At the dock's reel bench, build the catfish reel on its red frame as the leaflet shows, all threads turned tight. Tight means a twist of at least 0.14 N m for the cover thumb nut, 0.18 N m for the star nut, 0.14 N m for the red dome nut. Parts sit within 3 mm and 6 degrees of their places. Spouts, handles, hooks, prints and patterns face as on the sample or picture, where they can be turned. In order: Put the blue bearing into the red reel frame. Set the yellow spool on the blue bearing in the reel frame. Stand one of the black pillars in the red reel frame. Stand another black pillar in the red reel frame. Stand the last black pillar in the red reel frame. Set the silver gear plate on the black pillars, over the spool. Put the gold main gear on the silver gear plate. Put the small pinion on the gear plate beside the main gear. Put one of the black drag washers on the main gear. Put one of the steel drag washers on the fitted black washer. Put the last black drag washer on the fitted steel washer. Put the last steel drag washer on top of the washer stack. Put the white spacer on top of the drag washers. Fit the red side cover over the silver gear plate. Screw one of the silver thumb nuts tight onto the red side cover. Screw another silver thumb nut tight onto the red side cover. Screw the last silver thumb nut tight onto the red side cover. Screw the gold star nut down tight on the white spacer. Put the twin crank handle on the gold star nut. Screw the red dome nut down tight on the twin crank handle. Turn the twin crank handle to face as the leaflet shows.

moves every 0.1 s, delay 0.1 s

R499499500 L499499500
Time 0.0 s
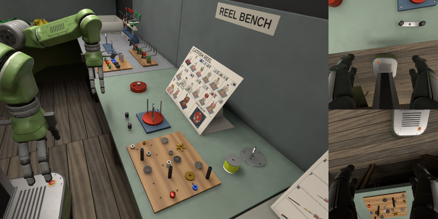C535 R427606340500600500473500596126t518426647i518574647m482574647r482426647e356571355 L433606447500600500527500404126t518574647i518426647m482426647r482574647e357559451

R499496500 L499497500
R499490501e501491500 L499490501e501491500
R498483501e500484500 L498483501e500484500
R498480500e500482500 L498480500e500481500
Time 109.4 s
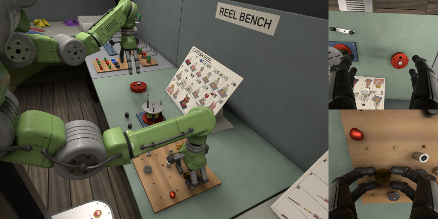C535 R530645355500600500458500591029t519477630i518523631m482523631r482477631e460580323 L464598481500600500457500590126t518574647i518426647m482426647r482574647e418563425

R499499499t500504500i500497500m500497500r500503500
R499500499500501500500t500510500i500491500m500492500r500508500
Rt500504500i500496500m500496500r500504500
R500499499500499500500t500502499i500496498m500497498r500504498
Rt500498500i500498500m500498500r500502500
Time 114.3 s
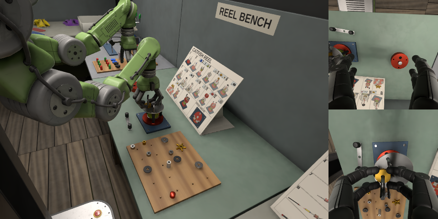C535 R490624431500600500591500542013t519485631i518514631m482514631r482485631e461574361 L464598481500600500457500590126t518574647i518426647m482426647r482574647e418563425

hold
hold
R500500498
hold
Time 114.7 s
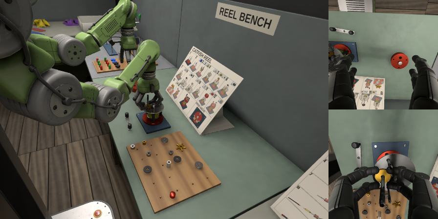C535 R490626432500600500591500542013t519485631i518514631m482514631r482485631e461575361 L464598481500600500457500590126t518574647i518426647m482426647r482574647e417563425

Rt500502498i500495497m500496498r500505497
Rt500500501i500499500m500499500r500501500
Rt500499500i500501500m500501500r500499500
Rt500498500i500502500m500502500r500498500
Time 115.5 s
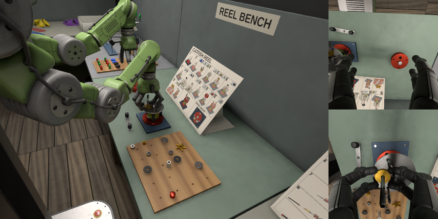C535 R490626431500600500591500542021t519481631i518518631m482518631r482481631e461575361 L464598481500600500457500590126t518574647i518426647m482426647r482574647e418563425

Rt499498500
hold
hold
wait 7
R499490498t500505500i500495500m500495500r500505500
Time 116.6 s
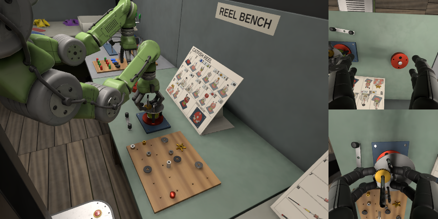C535 R490626431500600500591500542028t518478631i518522631m482522631r482478631e461575361 L464598481500600500457500590126t518574647i518426647m482426647r482574647e418563425

R499480499t500504499i500496498m500496498r500504498
R500467499t500503500i500498500m500498500r500503500
R500458497500498501500t500499500i500499499m500499500r500502499
R501459491500490500500t500501499i500496499m500496499r500504498
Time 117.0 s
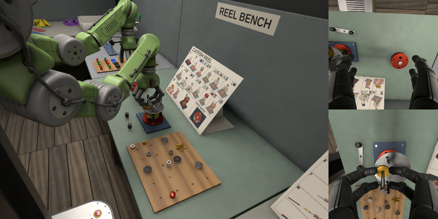C535 R490618431500600500591499542021t518482630i518519630m482518630r482482630e461573362 L464598481500600500457500590126t518574647i518426647m482426647r482574647e418563425

R502468485499481500500t500499500i500500501m500500501r500501500
R503484478499472500500t500501499i500497499m500497499r500503499
R504498474499466500500t500501501i500500501m500500501r500499501
R503506473499463500500t500502500i500497499m500497499r500502500
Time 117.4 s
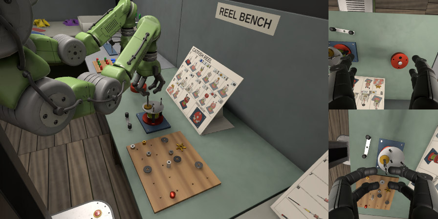C535 R491605426500600501577499564020t518481630i518518630m482517630r482484630e461568359 L464598481500600500457500590126t518574647i518426647m482426647r482574647e418563425

R503508474499463501500t500501501i500500501m500501501r500499501
R502510475499463501500
R501511476500463500500
R500512476500463500500m500501500
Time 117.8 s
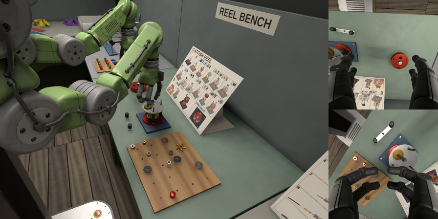C535 R493608415500600500532500595017t518483631i518516631m482516631r482484630e460569350 L464598481500600500457500590126t518574647i518426647m482426647r482574647e418563425

R499514475500463500500
R499518475500464500500
R498522475500464500500
R497529477499466500500
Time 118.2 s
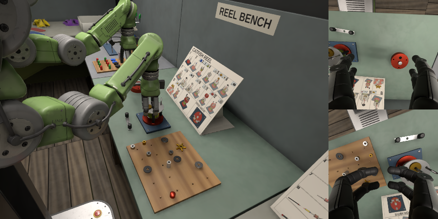C535 R493615405500600500478500597017t518483631i518517631m482517631r482484631e456572340 L464598481500600500457500590126t518574647i518426647m482426647r482574647e418563425

R497535479500469500500
R498534485500479500500
R499528492500490499500
R499516497
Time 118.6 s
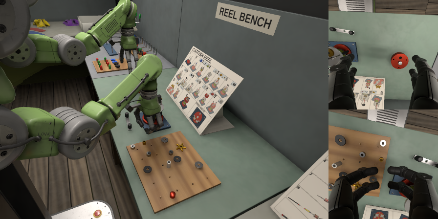C535 R492629397499600500438500579017t518483631i518517631m482517631r482484631e453578332 L464598481500600500457500590126t518574647i518426647m482426647r482574647e418563425

R499505499500499500500
R499500499
hold
hold
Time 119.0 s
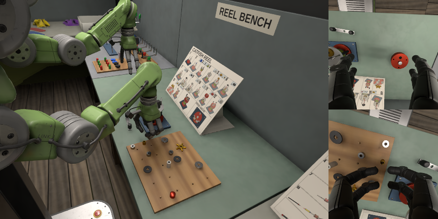C535 R492633396500600500436500576017t518483631i518517631m482517631r482484631e452579331 L464598481500600500457500590126t518574647i518426647m482426647r482574647e418563425

hold
R500508499500498500500
R499517499500496500500
R499522499
R500521499501498500500
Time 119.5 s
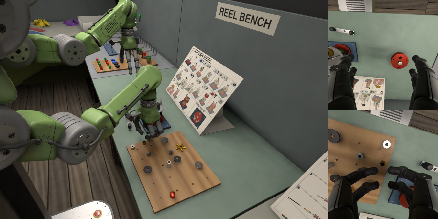C535 R492637396500600499433500575017t518483631i518517631m482517631r482484631e452581331 L464598481500600500457500590126t518574647i518426647m482426647r482574647e418563425

R500516499
R499511498
hold
R499501499
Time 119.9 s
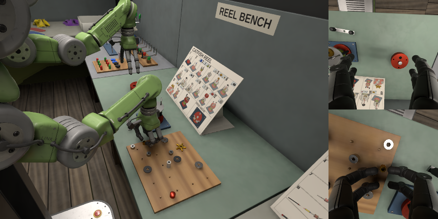C535 R492644396500600500432500573017t518483631i518517631m482517631r482484631e452583331 L464598481500600500457500590126t518574647i518426647m482426647r482574647e418563425

hold
hold
Rt500503500i500497500m500497500r500503500
R500499499500501499500t500505500i500495500m500495500r500505500
Rt500505500i500495500m500495500
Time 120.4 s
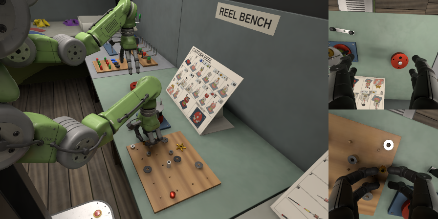C535 R492645396500600500432500574015t518484631i518515631m482516631r482485631e452583331 L464598481500600500457500590126t518574647i518426647m482426647r482574647e418563425

R499500499500499500500t500504500i500495500m500495500r500504500
Rt500499499i500498499m500499499r500501499
Rt500501498i500495497m500497498r500503498
R500499499t500503497i500493495m500495496r500506496
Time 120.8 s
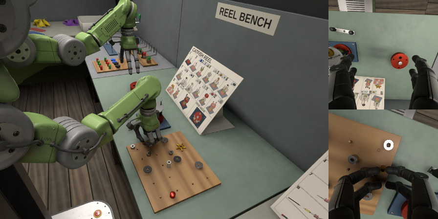C535 R492645396500600500432500573010t518486631i518512631m482511630r482489630e451583331 L464598481500600500457500590126t518574647i518426647m482426647r482574647e418563425

Rt500505497i500493495m500494496
Rt500506497i500492496m500494497r500506497
Ri500493497m500496499r500504499
R499494499
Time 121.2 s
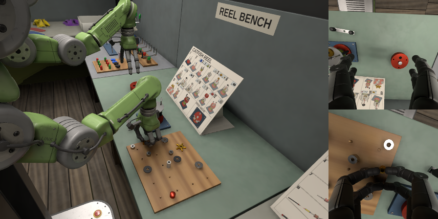C535 R492644396500600500432500573007t518487630i518511630m482507627r482494627e452583331 L464598481500600500457500590126t518574647i518426647m482426647r482574647e418563425

R499486499i500492497
R500477499
R500469499
R500458503500498500500
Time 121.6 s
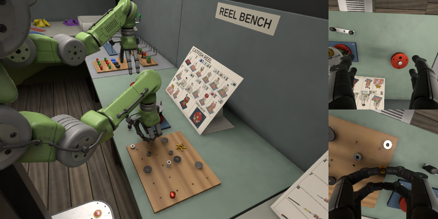C535 R492637396500600500432500573007t518488630i518511630m482507628r482494628e452582331 L464598481500600500457500590126t518574647i518426647m482426647r482574647e418563425

R501451508500496500500
R502453520499491500500
R504458532499486500500
R505465541500482501500
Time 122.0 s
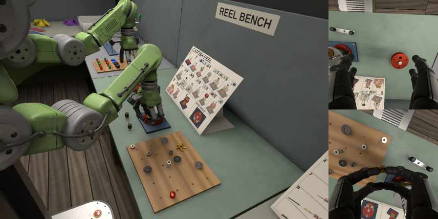C535 R493618403501600500425501566007t518488630i518511630m482507628r482494628e454574336 L464598481500600500457500590126t518574647i518426647m482426647r482574647e418563425

R506471546500480501500
R506477548500478500500t500504498m500498499r500502499
R506482549501477499500i500493496
R505496546501479500500
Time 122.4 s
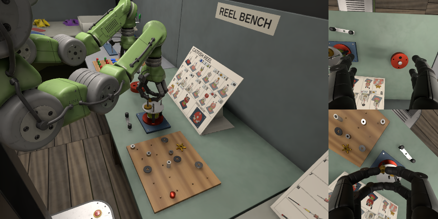C535 R495607423500600499408500540007t518488630i518511630m482507628r482494628e461562354 L464598481500600500457500590126t518574647i518426647m482426647r482574647e418563425

R504509540501481500500
R503520525502488500500
R501523510502495499500
R500516501
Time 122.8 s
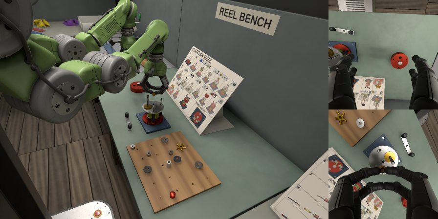C535 R497611438499600499402500519007t518487630i518511630m482507628r482494628e466556368 L464598482500600500457500590126t518574647i518426647m482426647r482574647e417563425

R499506498
R499501498501500500500
hold
R500500499
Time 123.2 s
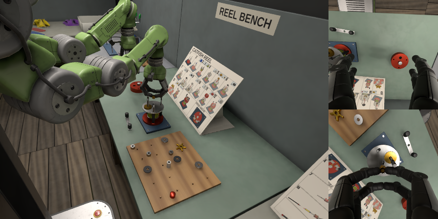C535 R497614438500600500402500518007t518487630i518511630m482507628r482494628e465558368 L464598481500600500457500590126t518574647i518426647m482426647r482574647e417563425

R500505499
R499510499
R499513498
R499513498
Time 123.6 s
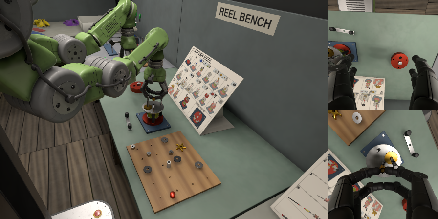C535 R497617438500600500402500518007t518487630i518511630m482507628r482494628e465559368 L464598481500600500457500590126t518574647i518426647m482426647r482574647e417563425

R499512498
R499510499
R499510499
R500508499
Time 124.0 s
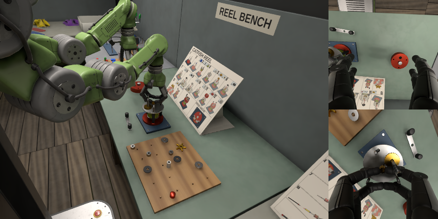C535 R497623438500600500402500518007t518487630i518511630m482507628r482494628e465561368 L464598481500600500457500590126t518574647i518426647m482426647r482574647e417563425

R500505498
hold
hold
hold
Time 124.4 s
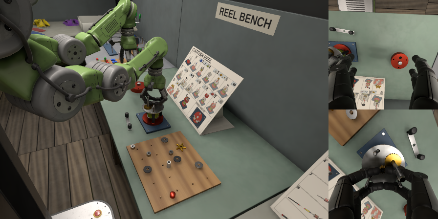C535 R497625438500600500402500518007t518487630i518511630m482507628r482494628e465562368 L464598481500600500457500590126t518574647i518426647m482426647r482574647e417563425

Rt500502499i500496498m500499499r500501499
Rt500500499i500499500m500499500r500501500
Rt500499500i500501500m500501500r500499500
Rt500498500i500502500m500502500r500498500
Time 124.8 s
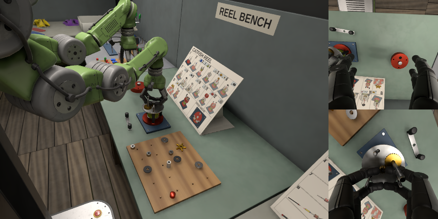C535 R497625438500600500402500518009t518487630i518512631m482507628r482494628e465562368 L464598481500600500457500590126t518574647i518426647m482426647r482574647e417563425

Rt500498500i500502500m500503500r500497500
Rt500497500i500503500m500503500r500497500
R499499499i500503500m500503500r500497500
Rm500505501r500495501
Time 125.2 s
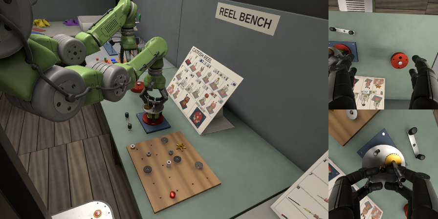C535 R497625438500600500402500518014t518484630i518515631m482510628r482491628e465562368 L464598481500600500457500590126t518574647i518426647m482426647r482574647e417563425

Rm500505502r500494502
hold
Rm500503502
Rr500498501
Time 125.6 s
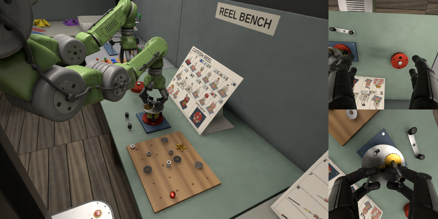C535 R497625438500600500402500518017t518483630i518516631m482515630r482485630e465562368 L464598481500600500457500590126t518574647i518426647m482426647r482574647e417563425

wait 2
R500492499t501495501i500505500m500506500r500494500
R500482499t501491501i500510500m500510500r500490500
R500469499t500492500
R500461497t500495500
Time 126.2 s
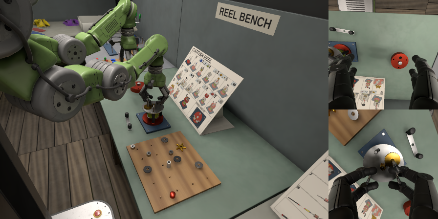C535 R497621439500600500402500518025t519479631i518520631m482520631r482480631e465561368 L464598481500600500457500590126t518574647i518426647m482426647r482574647e417563425

R503456491500504500500
R507458482500510500500
R514476468499519500500
R520498456499527500500e504505473 Le501501501
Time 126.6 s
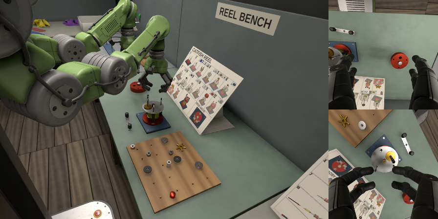C535 R498604435500600501403500525036t519474631i518526631m482526631r482474631e466556366 L464598481500600500457500590126t518574647i518426647m482426647r482574647e417563425

R522513451499529501500
R522519451500529501500
R521522452499529500500
R520522453499528500500
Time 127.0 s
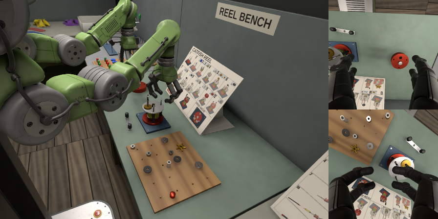C535 R508607416500600501421499561036t519474631i518526631m482526631r482474631e467562353 L464598481500600500457500590126t518574647i518426647m482426647r482574647e418563425

R519523453499527500500
R519523453499528500500
R518523453499528500500
R518524453500527499500
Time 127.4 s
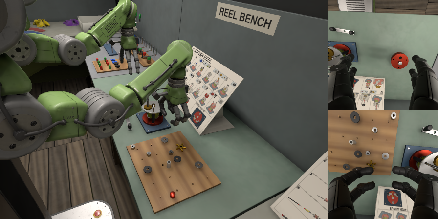C535 R517617396499600500453500588036t519474631i518526631m482526631r482474631e466571341 L464598481500600500457500590126t518574647i518426647m482426647r482574647e418563425

R517525455500525499500
R514525460499522500500
R510522471499517500500
R506518482500511499500
